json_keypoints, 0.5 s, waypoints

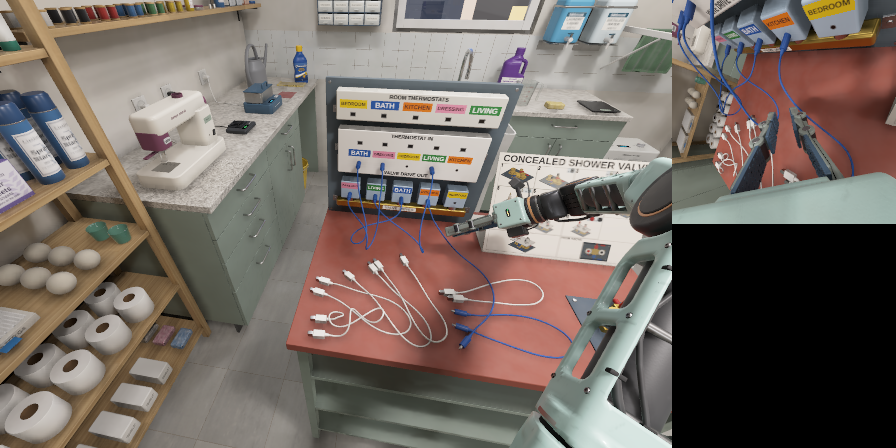R 643 -82 116, 28 68 -68, 56 -69 -46, 23. Base. Camera 4 149 636, 76 13 -64, 17 -99 0
{"arm": {"points": [608.5, -163.6, 197.6, 630.8, -67.5, 126.0, 654.5, -97.2, 106.4]}, "base": [0.0, 0.0, 0.000]}

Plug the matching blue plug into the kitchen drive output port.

{"arm": {"points": [561.2, -169.7, 193.6, 540.2, -89.0, 104.6, 580.8, -99.5, 95.8]}}
